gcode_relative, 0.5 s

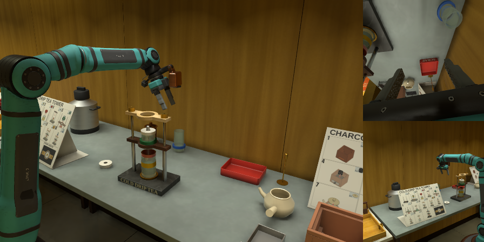R 693 -247 274, 0 -45 -89, 100 0 0, 80. Base. Camera -437 -763 610, 88 35 -32, 37 -93 1

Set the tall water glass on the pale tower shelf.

G91 G1 X37.3 Y15.9 Z-41.7 A-4.4 B0.1 C19.9 S80.4
